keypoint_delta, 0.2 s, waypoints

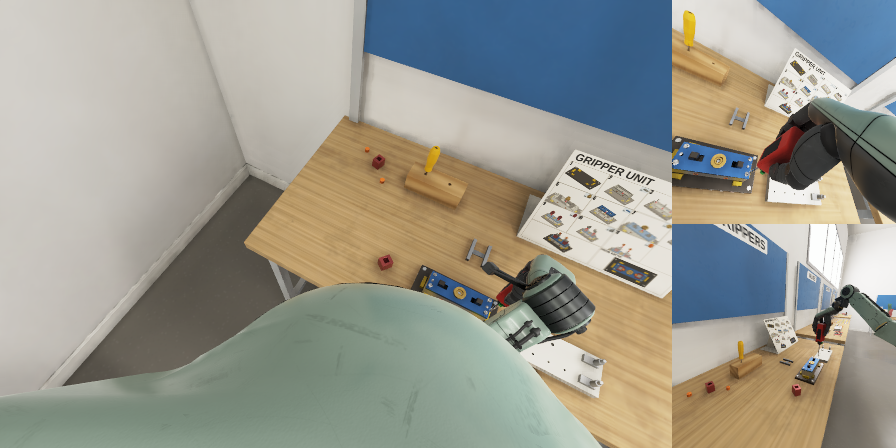R 404 704 244, 1 100 0, 74 -1 68, 35, tips 20 26 149, 31 81 151, 8 81 150, -13 52 67. Base. Camera 942, 0 86 51, 100 0 0

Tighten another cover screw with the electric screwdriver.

R500499500510500511488500490t503539487i498479493m499483493r500499501 B500500500
